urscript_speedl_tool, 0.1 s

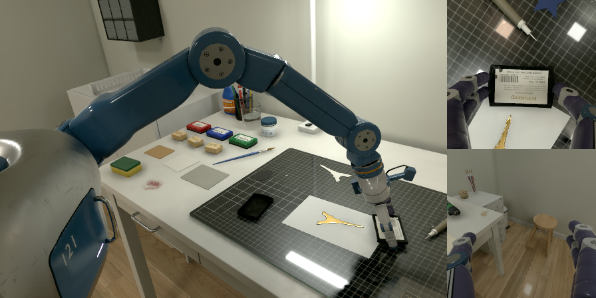R 174 390 -20, 90 27 -33, -32 -10 -94, 126, tips 0 -75 146, 12 74 147, -12 74 147. L 299 549 633, 31 95 -7, -24 1 -97, 90, tips 0 54 146, 12 -52 147, -12 -53 147. Camera 579, -6 45 89, 99 12 0

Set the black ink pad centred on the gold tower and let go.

speedl(in_tool([0.000, 0.000, 0.000, 0.00, 0.00, 0.00]), a=5) # right
rq_move(0) # right
set_thumb([0.000, 0.000, 0.000]) # right
set_index([0.000, 0.000, 0.000]) # right
set_middle([0.000, 0.000, 0.000]) # right
speedl(in_tool([-0.004, -0.005, -0.032, 0.00, 0.04, -0.04]), a=5) # left
rq_move(104) # left
set_thumb([0.000, 0.000, 0.000]) # left
set_index([0.000, 0.000, 0.000]) # left
set_middle([0.000, 0.000, 0.000]) # left
